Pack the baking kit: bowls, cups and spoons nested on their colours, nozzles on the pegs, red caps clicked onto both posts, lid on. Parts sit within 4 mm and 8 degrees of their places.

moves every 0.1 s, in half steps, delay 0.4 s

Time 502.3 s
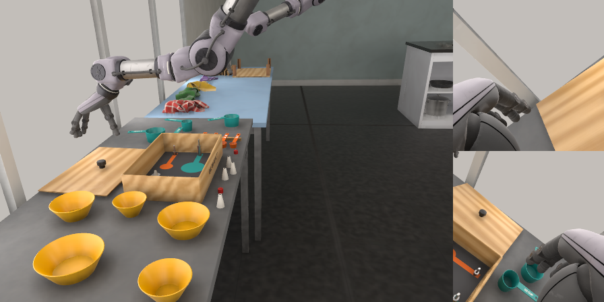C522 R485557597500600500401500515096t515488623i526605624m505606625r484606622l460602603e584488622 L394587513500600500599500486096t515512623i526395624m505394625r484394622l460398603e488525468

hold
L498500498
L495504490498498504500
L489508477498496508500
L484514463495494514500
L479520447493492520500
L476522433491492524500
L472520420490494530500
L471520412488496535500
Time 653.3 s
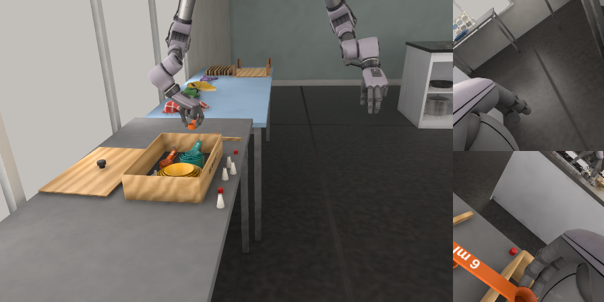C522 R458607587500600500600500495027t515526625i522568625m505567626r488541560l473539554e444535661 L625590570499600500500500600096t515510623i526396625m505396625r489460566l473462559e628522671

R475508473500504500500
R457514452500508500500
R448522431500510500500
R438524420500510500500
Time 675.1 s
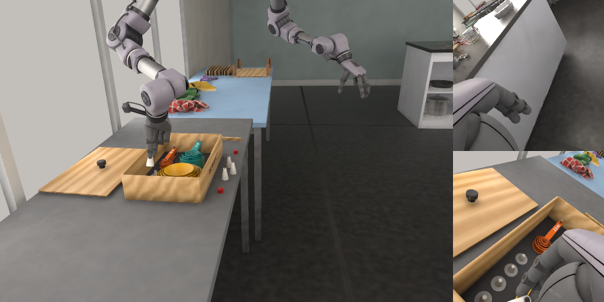C522 R433605507484597483488515598006t515535625i521557626m505555625r488542559l473539554e413523554 L628590620499600500435500576096t515510623i526396625m505396625r489460566l473462559e561522699

R492546506498494502500
R498522498
hold
hold
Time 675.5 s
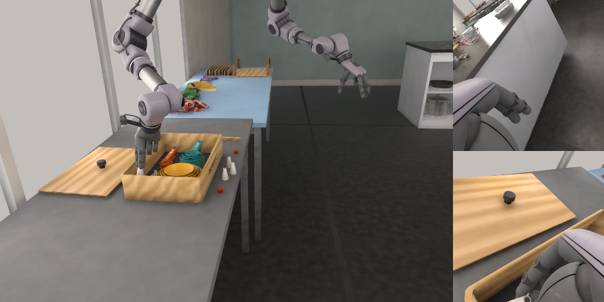C522 R423617511487597478466517593006t515535625i521557626m505555625r488542559l473539554e415526562 L628590620500600500435500576096t515510623i526396625m505396625r489460566l473462559e561522699

hold
R502504502504500498500
R504510504510500497500
R506520504510500497500
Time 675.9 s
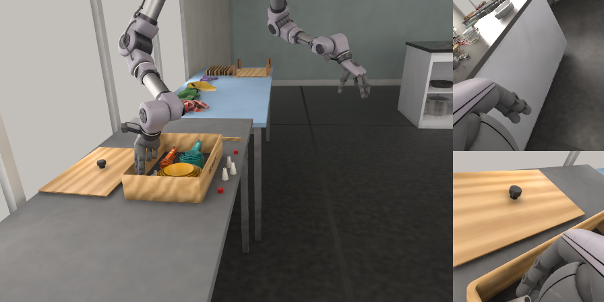C522 R422621511486596477465517592006t515535625i521557626m505555625r488542559l473539554e419529564 L628590620499600500435500576096t515510623i526396625m505396625r489460566l473462559e561522699

R504530502510500499500
R502534502
R502530500
R500516502
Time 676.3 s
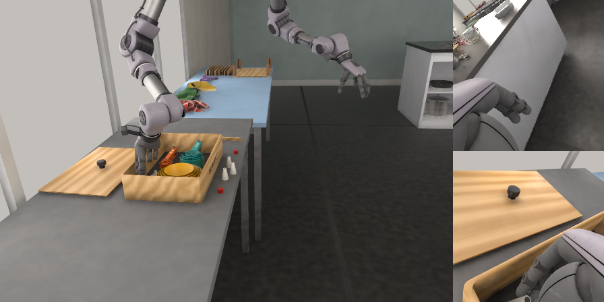C522 R423622512488598481465513593006t515535625i521557626m505555625r488542559l473539554e420529562 L628590620499600500435500576096t515510623i526396625m505396625r489460566l473462559e561522699

hold
R498500500
hold
Rt500504499i500497499m500499500
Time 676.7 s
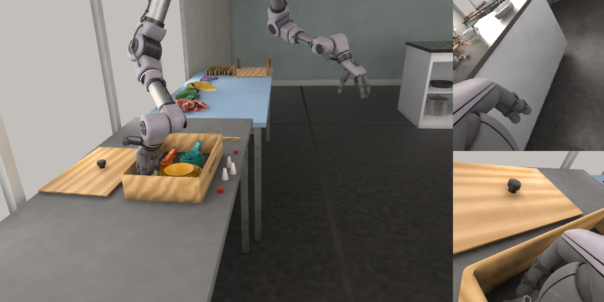C522 R424629512488598485465510593006t515535625i521557626m505555625r488542559l473539554e427532560 L628590620500600500435500576096t515510623i526396625m505396625r489460566l473462559e561522699

Rt500501500i500499500
R500502500t500499500i500501500m500501500
R500504500
Rt500499500i500501500m500501500
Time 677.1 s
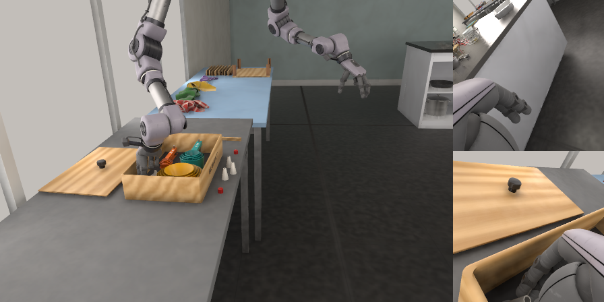C522 R423629512488598485465510593006t515535625i521557626m505555626r488542559l473539554e428532560 L628590620499600500435500576096t515510623i526396625m505396625r489460566l473462559e561522699

Rt500499500i500501500m500502500
R500496500t500497500i500504500m500503500
R502482500t500494500i501507500m500509500r500499502l500500502
R506464502500502500500t500492500i501509500m500510500r500499504l500499503
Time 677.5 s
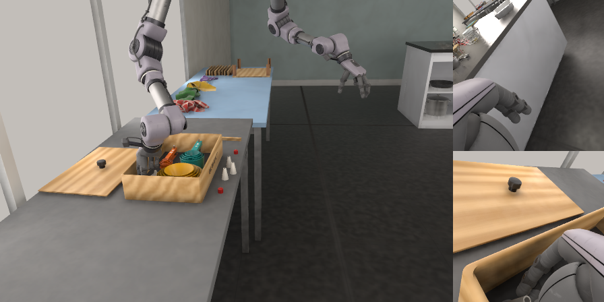C522 R423630512488598485465510593008t515534625i521558626m505556626r488542559l473539554e428533559 L628590620499600500435500576096t515510623i526396625m505396625r489460566l473462559e561522699

R522442507504508498500t500495500i501506500r500499505l500499504
R541426510506516498500r500499504l500499503
R565432516508524496500r500499503l500500502
R583450525512532497500
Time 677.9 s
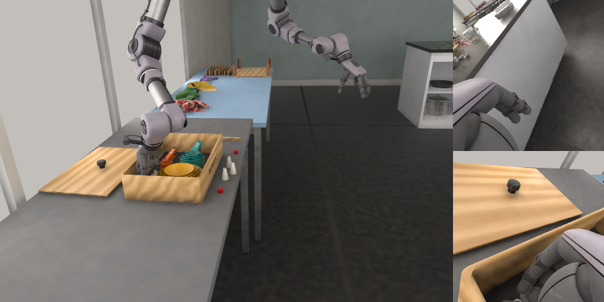C522 R424627512488598485465510593017t515530625i522563626m505562626r488541560l473539555e427532560 L628590620499600500435500576096t515510623i526396625m505396625r489460566l473462559e561522699

R593468527514536495500r500500501l500500501
R597482525514536493500
R599492527512536493500
R595498527512536493500
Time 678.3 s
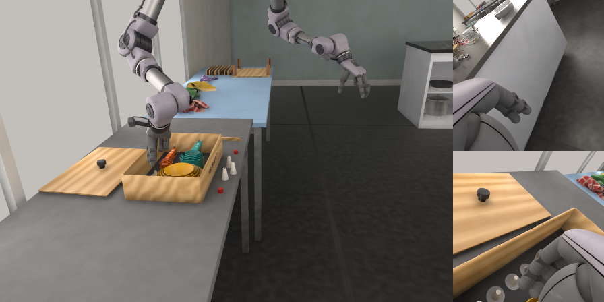C522 R435613516488599491479507598026t515526625i522568626m505567626r489540565l473538559e419528561 L628590620499600500435500576096t515510623i526396625m505396625r489460566l473462559e561522699

R593502527512536493500
R595506527511536491500
R593510529509534488500
R591518527509534488500
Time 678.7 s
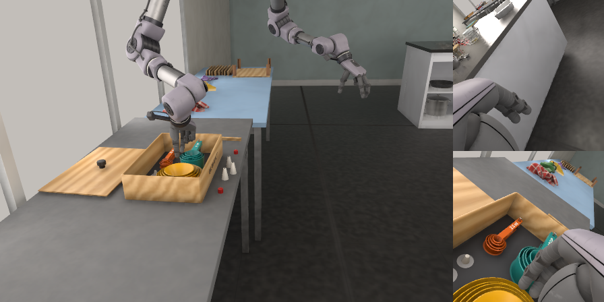C522 R456609522492600503506498600026t515526625i522568626m505567626r489540566l473538559e426532560 L628590620500600500435500576096t515510623i526396625m505396625r489460566l473462559e561522699

R587534525509534490500
R577546522507530490500
R547544517502518494500
R520538507500508498500
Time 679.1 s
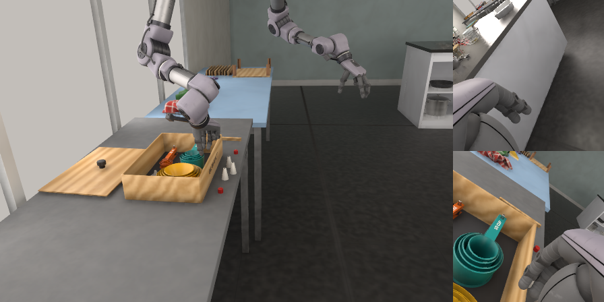C522 R477611529500599512532489594026t515526625i522568626m505567626r489540566l473538559e434535562 L628590620500600500435500576096t515510623i526396625m505396625r489460566l473462559e561522699

R504522500500502498500
hold
hold
hold
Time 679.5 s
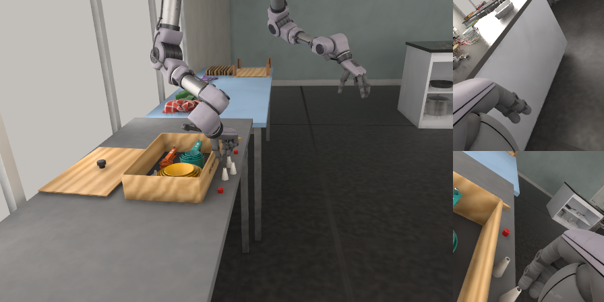C522 R491620533508599515548483586026t515526625i522568626m505567626r489540566l473538559e444538564 L628590620500600500435500576096t515510623i526396625m505396625r489460566l473462559e561522699

R500510500
R500522498
R500536498
R500544498
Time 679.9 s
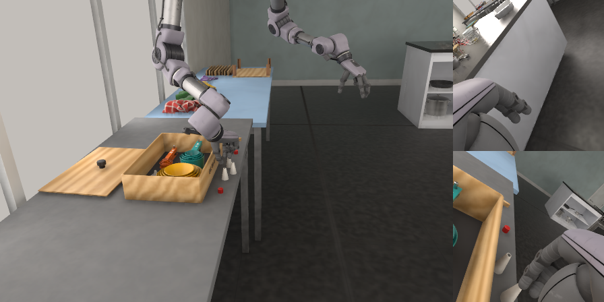C522 R491622533509598515548482586026t515526625i522568626m505567626r489540566l473538559e446539563 L628590620499600500435500576096t515510623i526396625m505396625r489460566l473462559e561522699

R500538500
R500526500
R500514500
hold
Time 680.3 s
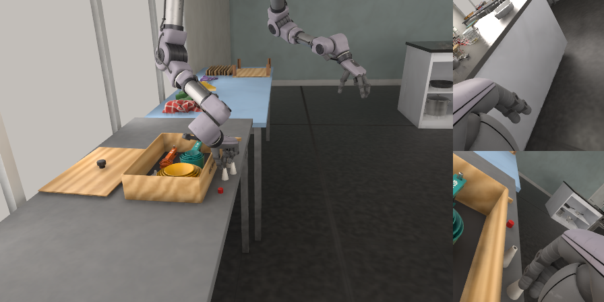C522 R491628533509598516548482586026t515526625i522568626m505567626r489540566l473538559e449539562 L628590620500600500435500576096t515510623i526396625m505396625r489460566l473462559e561522699

hold
hold
Rt500505500i500495500m500495500
Rt500506500i499494500m500494500
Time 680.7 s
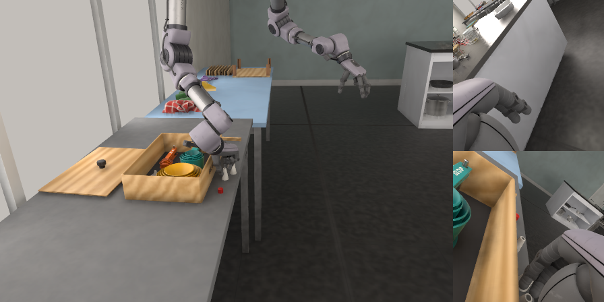C522 R491633533509598515548482586026t515526625i522568626m505567626r489540566l473538559e453539559 L628590620499600500435500576096t515510623i526396625m505396625r489460566l473462559e561522699

Rt500506500i499494500m500494500
Rt500506500i499493500m500494500
Rt500505500i499494500m500494500
Rt500505499i499493499m500494499
Rt500501499i500498499m500494499
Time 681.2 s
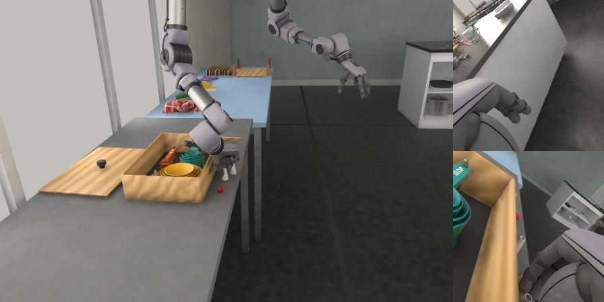C522 R491633533509598515548483586017t515530625i522563626m505563626r489540566l473538559e453539559 L628590620499600500435500576096t515510623i526396625m505396625r489460566l473462559e561522699

Rt500503499i500497499m500498499
Rt501508498i500496499m500498499r500500499l500500499
Rr500500497l500500498
R500492500t501507498l500500497
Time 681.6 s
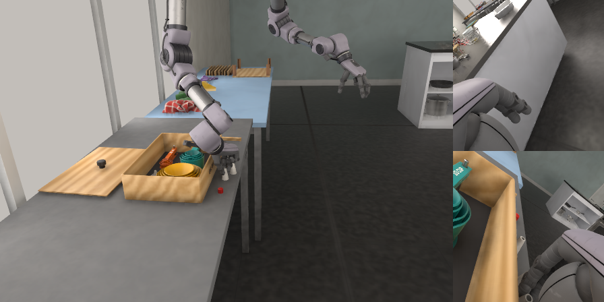C522 R491633533509598515548483586008t515534625i521557626m505557626r489540566l473538559e453539559 L628590620499600500435500576096t515510623i526396625m505396625r489460566l473462559e561522699

R500476500r500500497
R500450500r500501498l500501498
R498422498r500501498
R488408497
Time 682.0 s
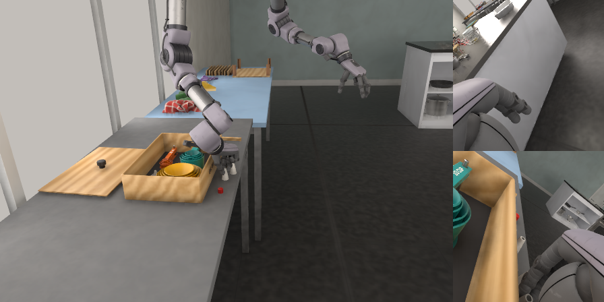C522 R491632533509598515548483586006t515535625i521557626m505556626r489540564l473538558e453539559 L628590620499600500435500576096t515510623i526396625m505396625r489460566l473462559e561522699

R470404494498500502500l500500499
R446418491496498502500t501507498i500495498r500500499
R421444488496496502500r500501498l500500498
R405470485496496502500
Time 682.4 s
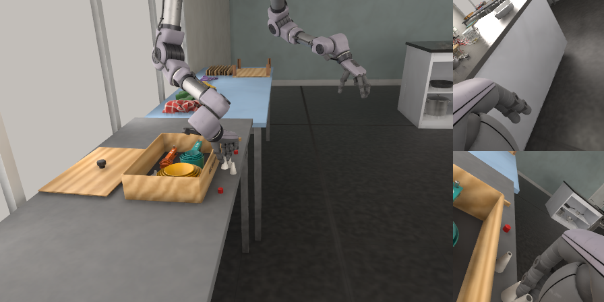C522 R491619532508599515548483586006t515535624i521557626m505556626r489541561l473538556e446539563 L628590620499600500435500576096t515510623i526396625m505396625r489460566l473462559e561522699

R397488484496496504500m500497499l500501499
R397498482494496504500
R397502482494496504500
R393500482494496504500
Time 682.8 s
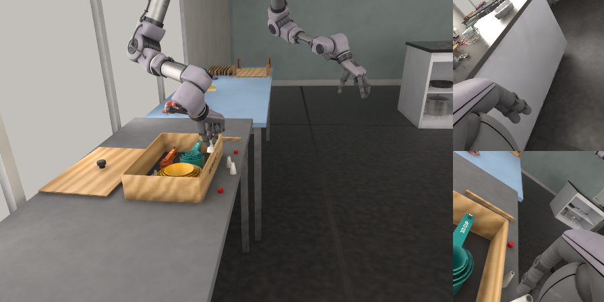C522 R477604530506599511546487588006t515535624i521557626m505556626r488541560l473538554e426532563 L628590620499600500435500576096t515510623i526396625m505396625r489460566l473462559e561522699

R395500482494496504500
R399508482492496504500
R399520484492496504500
R415542485494496502500
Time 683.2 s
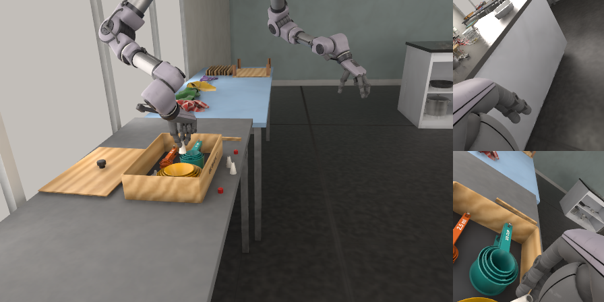C522 R453603526503600507544492590006t515535624i521557626m505556626r488542559l473539554e407518557 L628590620499600500435500576096t515510623i526396625m505396625r489460566l473462559e561522699

R437568488496498502500
R466572496
R488556499
R498534500498498502500
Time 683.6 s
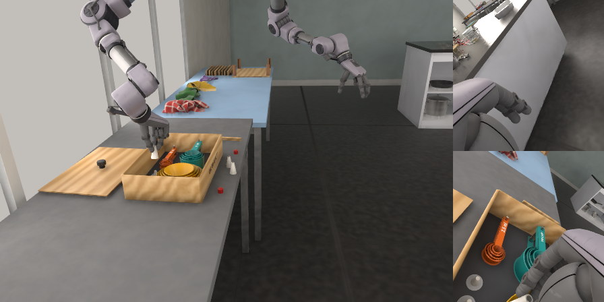C522 R431607522501600501541498591006t515535624i521557626m505556626r488542559l473539554e397506551 L628590620499600500435500576096t515510623i526396625m505396625r489460566l473462559e561522699

hold
hold
hold
hold
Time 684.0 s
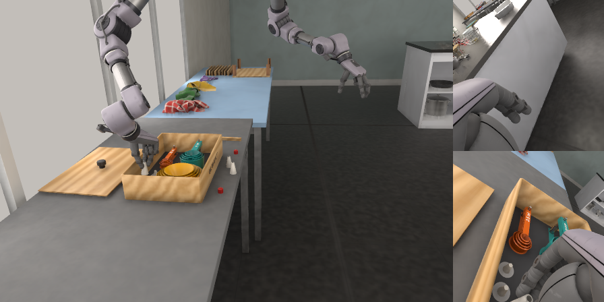C522 R424620521500600500541500591006t515535624i521557626m505555626r488542559l473539554e405515553 L628590620500600500435500576096t515510623i526396625m505396625r489460566l473462559e561522699

R500504498504500498500
R498506496510500497500
R498510494516500493500
R498514494519500489500
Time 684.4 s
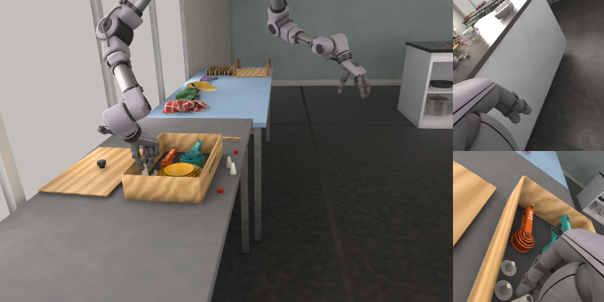C522 R424621521500600500540500592006t515535624i521557626m505555626r488542559l473539554e406517554 L628590620499600500435500576096t515510623i526396625m505396625r489460566l473462559e561522699

R502524496515500491500
R502534498508500496500
R500534500
R500526500
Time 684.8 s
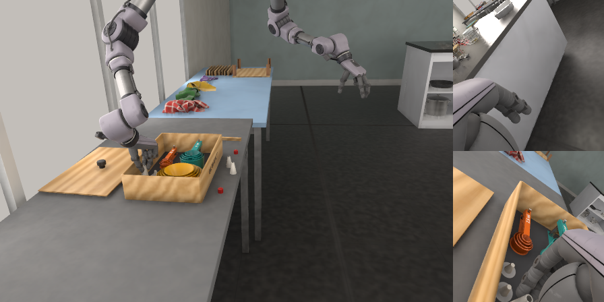C522 R423622521504600509540490591006t515535624i521557626m505555626r488542559l473539554e411520550 L628590620500600500435500576096t515510623i526396625m505396625r489460566l473462559e561522699

R498514502
R500506500
hold
R500500500
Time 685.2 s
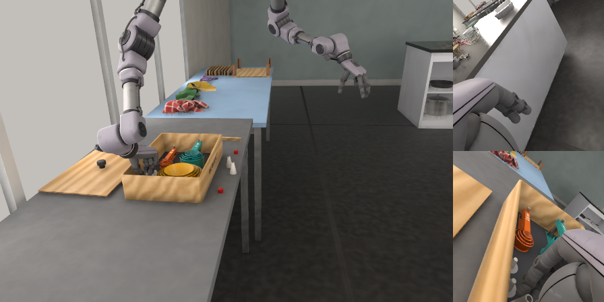C522 R424629520508599514540484590006t515535624i521557626m505555626r488542559l473539554e425526542 L628590620500600500435500576096t515510623i526396625m505396625r489460566l473462559e561522699

hold
hold
Rt501505499i500497499m500498499
R500502500t500502500i500499500m500499500
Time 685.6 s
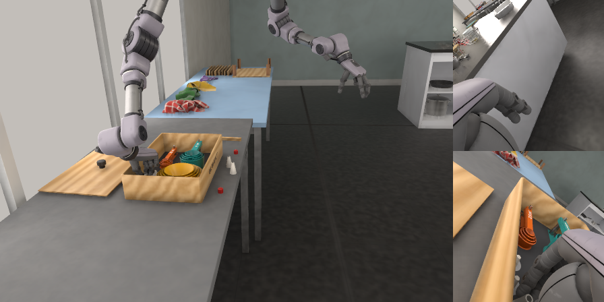C522 R424630520507599514540484590006t515535624i521557626m505555626r488542559l473539554e428527541 L628590620499600500435500576096t515510623i526396625m505396625r489460566l473462559e561522699

R500504500t500499500i500501500m500501500
hold
Rt500499500i500501500m500501500
R500496500t500499500i500501500m500501500
R500484500t500497500i500503500m500504500
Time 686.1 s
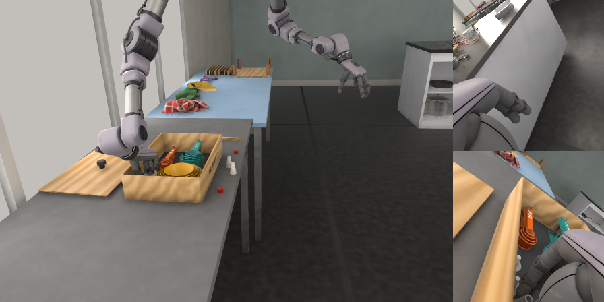C522 R424630521507599514540484590007t515534625i521557626m505556626r488542559l473539554e429527541 L628590620499600500435500576096t515510623i526396625m505396625r489460566l473462559e561522699

R502470500t500494500i501507500m500509500r500499502l500499502
R512452503498504500500t500492500i501509500m500510500r500499504l500499504
R528436508498506500500t500495500r500499505l500499504
R547436517498508502500i500503500r500499504l500499503
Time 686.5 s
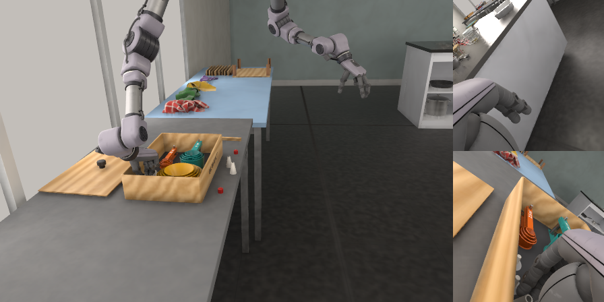C522 R424630521507599514540484590010t514533625i521558626m505557626r488542559l473539554e429527541 L628590620499600500435500576096t515510623i526396625m505396625r489460566l473462559e561522699

R569442524498512502500r500499503l500499502
R584454531498514500500
R590470531496516500500l500500501
R596484531496518502500t501501500
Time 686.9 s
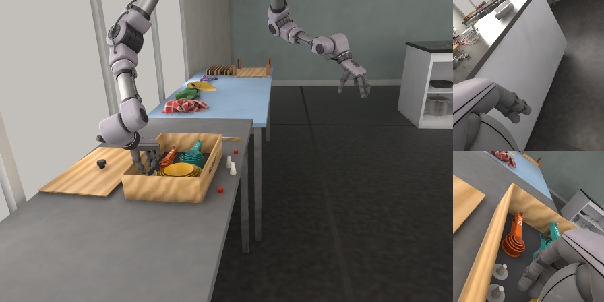C522 R427620521507599513542486590026t514526625i522567626m505567626r489541563l473538557e413521549 L628590620499600500435500576096t515510623i526396625m505396625r489460566l473462559e561522699

R598492531496518502500
R598496531496516502500
R596500531496516502500
R596502531496516502500
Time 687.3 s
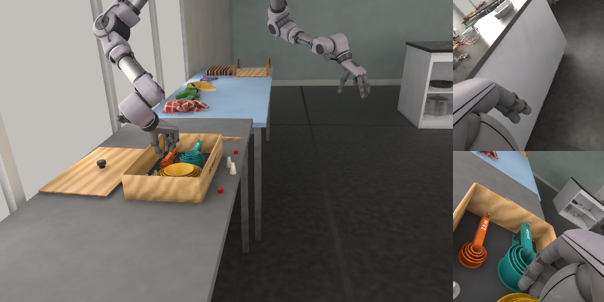C522 R444610527506599509551489586027t514526625i522567626m505568626r489540565l473537559e403515555 L628590620499600500435500576096t515510623i526396625m505396625r489460566l473462559e561522699

R598506531496516504500
R595510529496516504500
R594516531496516504500
R587530529496514504500
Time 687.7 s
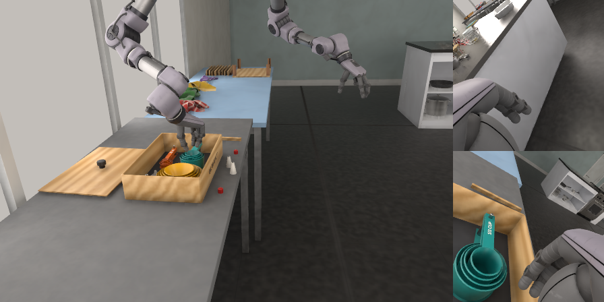C522 R465609534504600505561493579026t515526625i522567626m505568626r489540566l473538559e410523566 L628590620500600500435500576096t515510623i526396625m505396625r489460566l473462559e561522699

R577544524496512504500
R549544517498508502500
R524538509498504500500
R506522502498502500500
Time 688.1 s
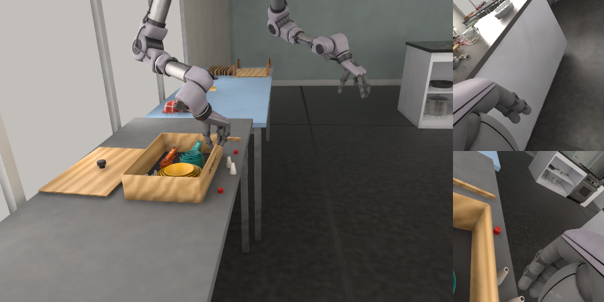C522 R486611540502600502571497571026t515526625i522567626m505568626r489540566l473538559e429534581 L628590620500600500435500576096t515510623i526396625m505396625r489460566l473462559e561522699

R500508500
hold
hold
R498510498
